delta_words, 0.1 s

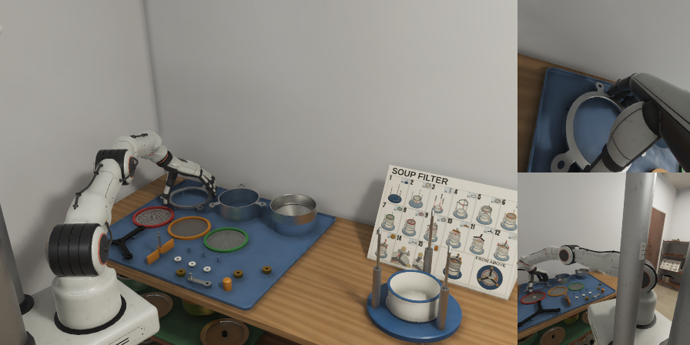R -310 1016 1972, 2 100 0, 88 -2 47, 136, tips 23 -23 171, 30 157 172, 5 158 175, -18 153 172, -40 147 146. Base. Camera 1036, -2 42 91, 100 4 0

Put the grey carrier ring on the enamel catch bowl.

R right 2 up 30 near 2 tipaway 0t496518503i499485504m501482503r501493502l500500499 B500500500
